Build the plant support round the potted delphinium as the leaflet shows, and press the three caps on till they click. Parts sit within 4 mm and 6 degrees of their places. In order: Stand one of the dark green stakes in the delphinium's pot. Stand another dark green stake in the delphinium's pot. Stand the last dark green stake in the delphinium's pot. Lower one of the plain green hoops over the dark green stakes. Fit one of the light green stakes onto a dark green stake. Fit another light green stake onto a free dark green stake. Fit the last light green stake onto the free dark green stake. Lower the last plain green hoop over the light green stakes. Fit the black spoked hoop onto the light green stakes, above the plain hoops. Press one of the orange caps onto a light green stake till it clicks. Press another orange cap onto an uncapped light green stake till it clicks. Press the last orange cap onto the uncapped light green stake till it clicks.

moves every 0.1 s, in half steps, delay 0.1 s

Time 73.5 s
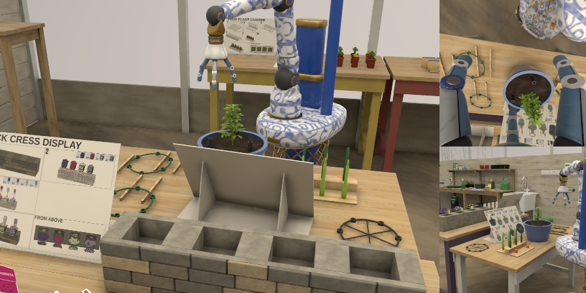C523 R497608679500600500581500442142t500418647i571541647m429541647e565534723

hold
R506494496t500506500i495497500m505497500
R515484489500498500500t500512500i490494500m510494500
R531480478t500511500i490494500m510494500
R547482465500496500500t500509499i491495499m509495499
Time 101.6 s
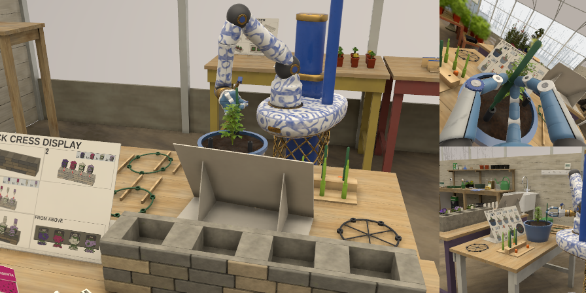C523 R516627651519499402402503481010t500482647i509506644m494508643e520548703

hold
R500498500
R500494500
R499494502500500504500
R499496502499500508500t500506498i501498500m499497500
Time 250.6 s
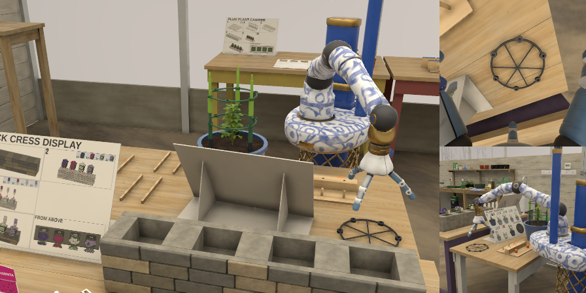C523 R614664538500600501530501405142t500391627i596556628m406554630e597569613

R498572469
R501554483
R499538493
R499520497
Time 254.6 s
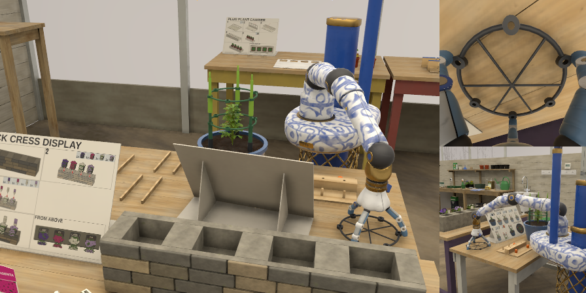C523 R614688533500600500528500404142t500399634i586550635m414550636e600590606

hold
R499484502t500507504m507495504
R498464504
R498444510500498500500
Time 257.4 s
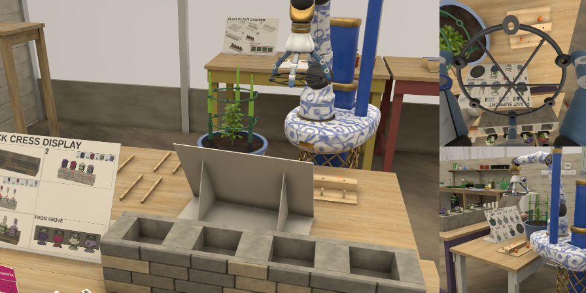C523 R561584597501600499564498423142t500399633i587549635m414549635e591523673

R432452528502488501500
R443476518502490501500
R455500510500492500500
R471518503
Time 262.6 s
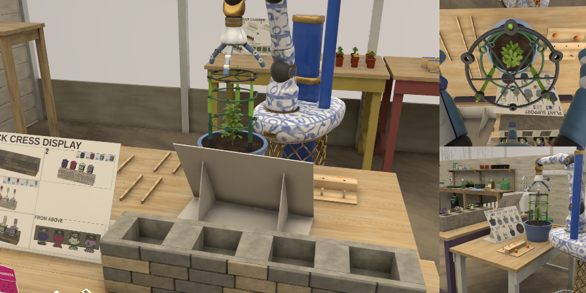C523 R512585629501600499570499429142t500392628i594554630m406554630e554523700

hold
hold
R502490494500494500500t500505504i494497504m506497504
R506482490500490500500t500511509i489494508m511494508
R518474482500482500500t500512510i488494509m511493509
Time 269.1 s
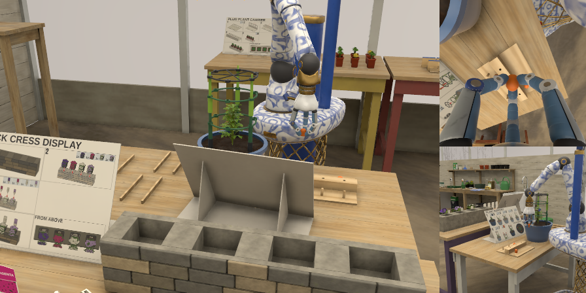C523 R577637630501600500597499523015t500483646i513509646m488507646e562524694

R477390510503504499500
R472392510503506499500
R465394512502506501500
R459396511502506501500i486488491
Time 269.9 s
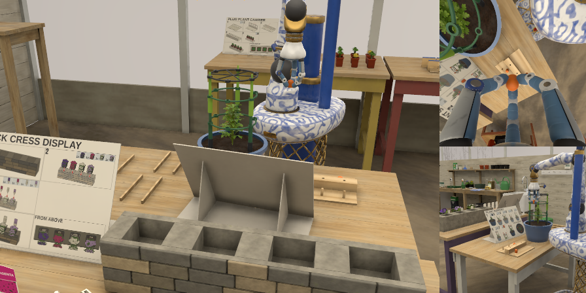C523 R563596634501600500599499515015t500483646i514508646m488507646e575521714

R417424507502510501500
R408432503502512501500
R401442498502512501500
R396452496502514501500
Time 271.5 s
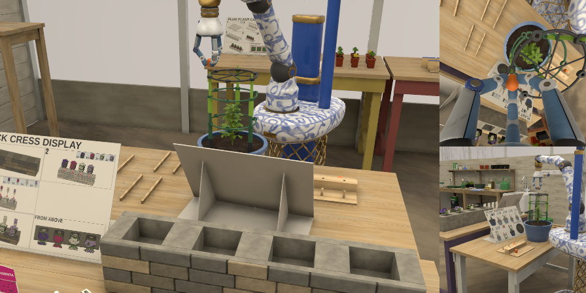C523 R492578622501600500598499482015t500483646i514508646m488507645e538532688

R500500500
hold
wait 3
R499502502
R500504506t500514493i487487491m511491493
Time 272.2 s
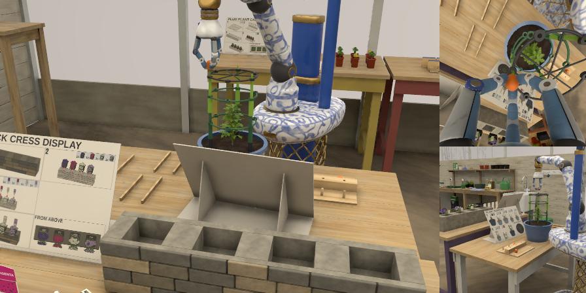C523 R492579622501600500598500482015t500483646i514508646m488507645e538531688

R499508508
R500510506501500503500
R499510502
R501508498
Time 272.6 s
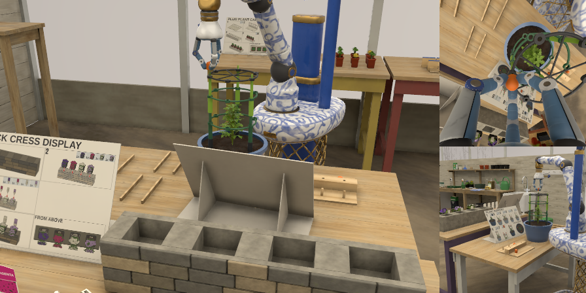C523 R492581623500600500598500482015t500483646i514507646m488506645e539531689

R502506496
R502506496
R501508498
R500510500
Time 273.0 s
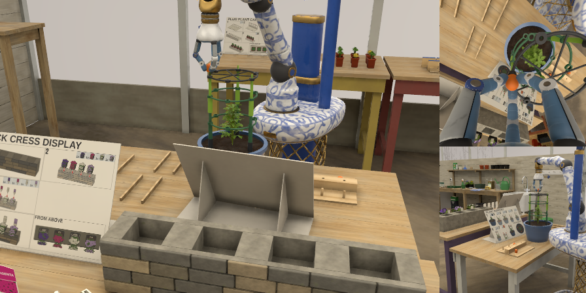C523 R492582623499600501598501482015t500483646i514507646m488506645e539531689

hold
hold
hold
R500508500
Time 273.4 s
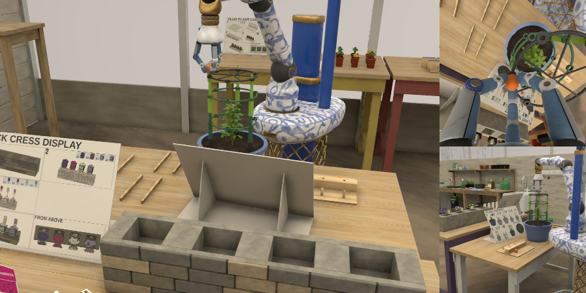C523 R492584623499600501598501482015t500483646i514507646m488506645e539531689

R500514500t501515493i486488491m510491494
R499516502
R499516502
R500518500
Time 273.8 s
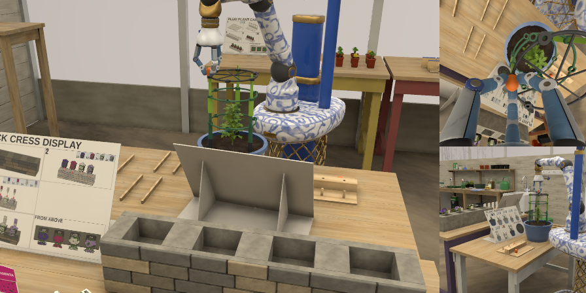C523 R492586623499600500598501482014t500483646i514507646m488506645e539530690

R499520497
R499520497
R500516500t500513494i484491492m514492492
R498510499501500498500
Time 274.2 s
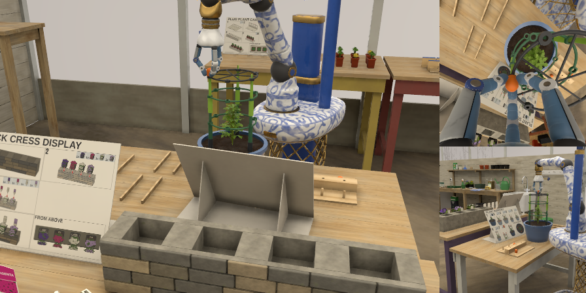C523 R492586623499600500598501482014t500483646i514507645m488506645e539530690

R498504499
R498498499
R500492500
R500490500
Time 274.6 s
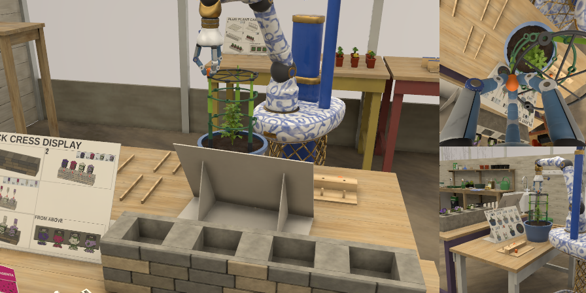C523 R492586623499600500598501482014t500483646i513508646m489507645e539530690

R500490500
hold
hold
hold
hold
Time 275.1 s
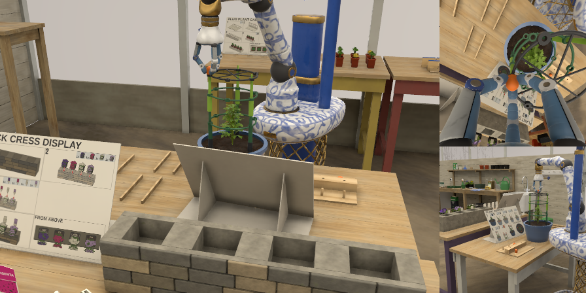C523 R492584623500600500598501482014t500483646i513508646m488507645e539531689

Ri484489490
hold
hold
R500506500
R500512500
R500510500
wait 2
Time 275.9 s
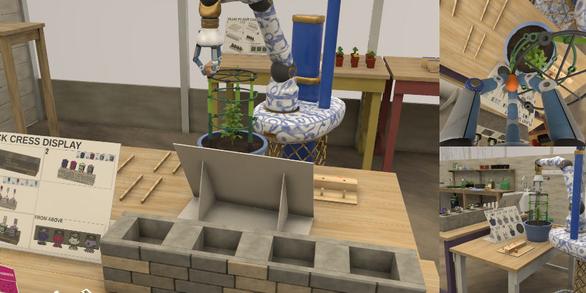C523 R492586623500600500598501482015t500483646i513508646m488507646e539530689

R500500500t500507497i492494495m508496496
Rt500500501i499500500m501500500
R500498500t500499500i501500500m499500500
R500496500t500498500i501501500m499501500
R500484500t500498499i501501499m498501499
R500466500t500498499i502501499m498501499
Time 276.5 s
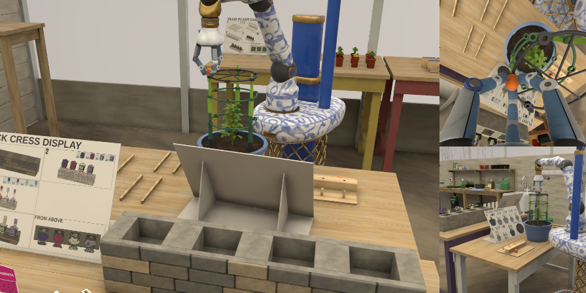C523 R492585623500600500598500482019t500480647i515509647m487508646e539530689

R503448497500502500500t500492500i509505500m491505500
R510440491500504500500t500489500i513506500m488507501
R530444475500508500500t500491500i510505500
R551452460501514498500i505503500
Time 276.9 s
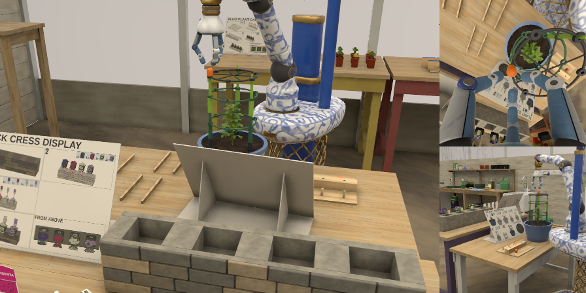C523 R495573621499600500598501479041t500470646i525515646m476514646e539532686

R573468448501520498500t500499500
R587486445500522500500
R595504446500520500500m499501500
R598518451498518499500
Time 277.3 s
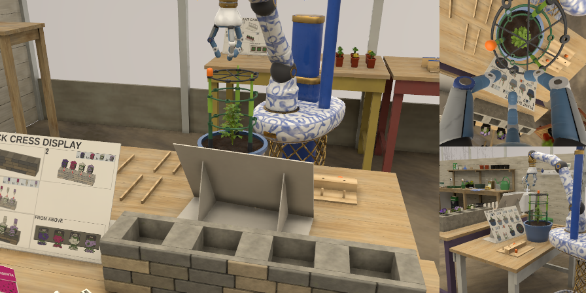C523 R512569609499600501594501465045t500469646i526516646m474515646e543533680

R595534457499518497500
R594544465499518497500
R592554471500516500500
R590560476500516500500
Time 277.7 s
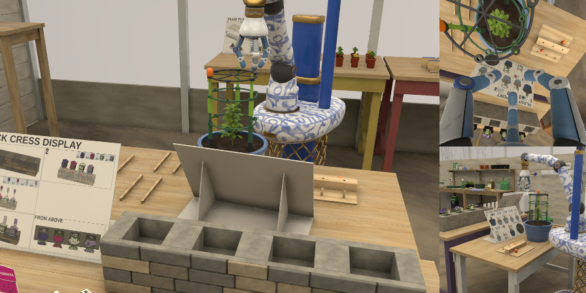C523 R532578601499600501588501453046t500469646i526516646m473516646e550531679

R583568482498514499500
R579574487499514497500
R574580489499512497500
R571584490498512499500
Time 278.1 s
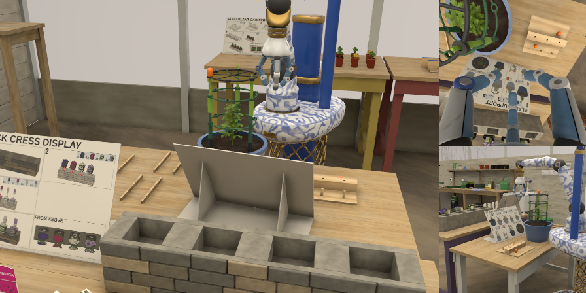C523 R549594598500600501583501444046t500469646i526516646m473516646e555530679

R567586495498512499500
R564588498498510499500
R556592499500510500500
R554596500501510498500
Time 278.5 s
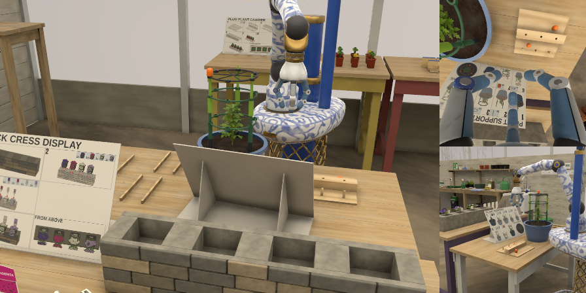C523 R561611597500600500579501439046t500469646i526516646m473516646e558531677

R549598501499508497500
R546598504498508499500
R543600505498508499500
R541602506498508499500e503526462
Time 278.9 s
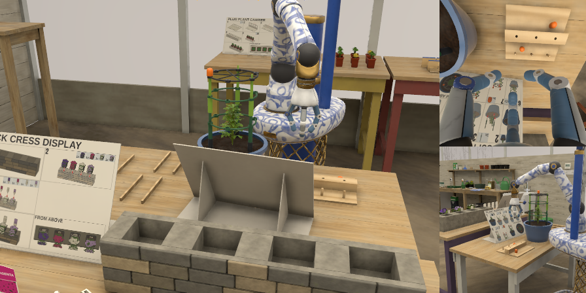C523 R572634597500600501574500433046t500469646i526516646m473516646e560535669

R534604505498506499500
R533604505500506500500
R528604505500506500500
R522602505
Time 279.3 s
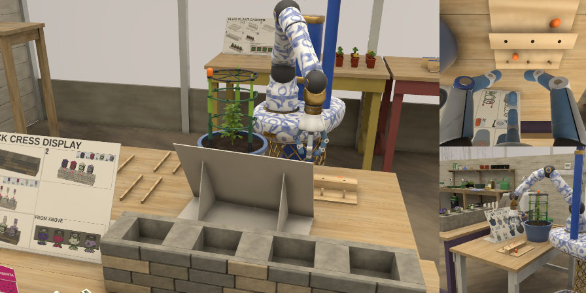C523 R579654598500600501571501430046t500469646i526516646m473516646e561541662

R516592504
R510580502
R506560502498500499500
R502542501
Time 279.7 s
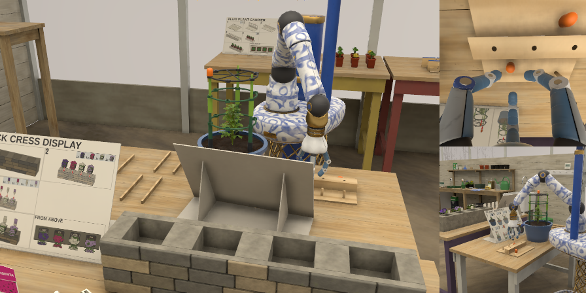C523 R582674599500600501571500429046t500469646i526516646m473516646e564551651

R500522500
hold
hold
hold
hold
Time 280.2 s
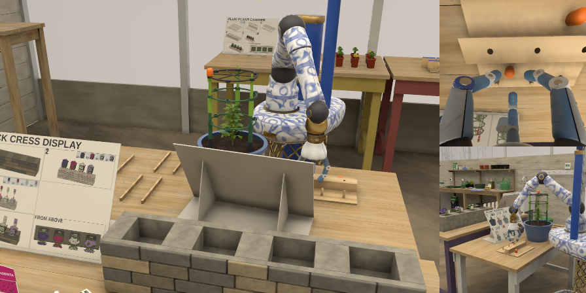C523 R582677599500600500571500429046t500469646i526516646m473516646e564553650

R494506504
R488514508501500498500
R491522505
R497528503
R500528500
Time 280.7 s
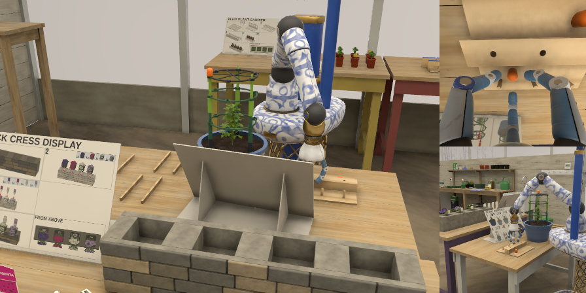C523 R580680600501600501571500429046t500469646i526516646m473516646e563554649

R500526500
R500520500
R500512500
R500506500
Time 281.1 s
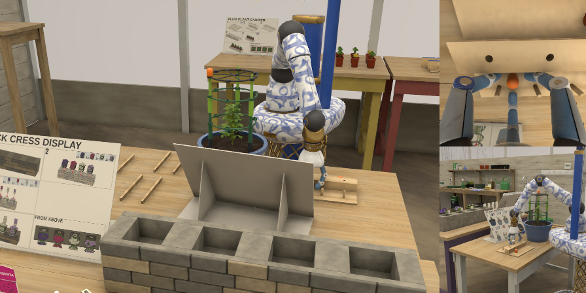C523 R581685600501600501571500429046t500469646i526516646m473516646e564557646

Ri501499501
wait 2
Rt500505500i496496500m504498500
hold
Rt500505500i495496500m504498500
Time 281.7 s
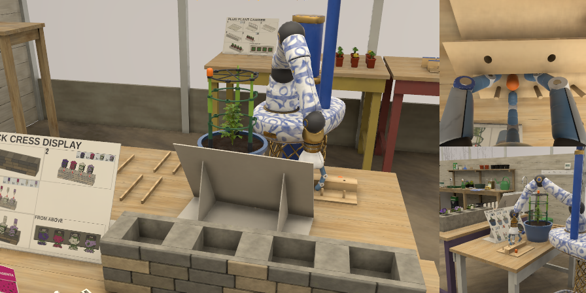C523 R581686600501600501570500429044t500470646i526516647m474515646e564558646

Rt500505500i495497500m504498500
Rt500505500i495497500m504498500
Rt500505500i495497500m504498500
Rt500505500i495497500m504497500
